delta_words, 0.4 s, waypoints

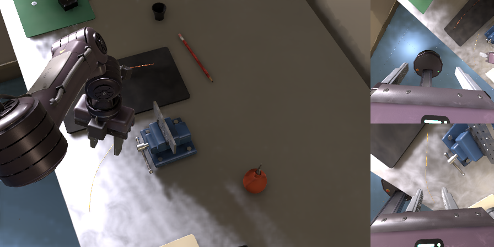R -127 1004 545, -4 99 -13, 95 0 -32, 44. L -399 736 722, 0 100 0, 85 0 -52, 110. Camera 1948, 4 86 51, 100 -4 0

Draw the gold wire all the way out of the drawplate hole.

R up 45 tipaway 0 L right 0 tipaway 0
